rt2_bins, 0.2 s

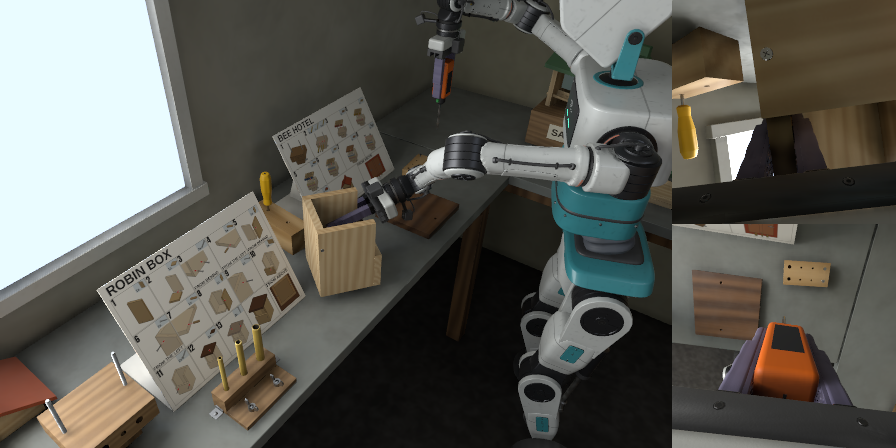R 474 -262 330, 0 0 -100, -36 -93 0, 42. L 675 204 140, 79 51 -35, -54 84 -1, 18. Base. Camera 330 1258 985, 24 -76 -61, -96 -29 -1

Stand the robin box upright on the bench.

0 128 128 128 128 128 128 191 128 128 120 131 128 128 255 128 128 128
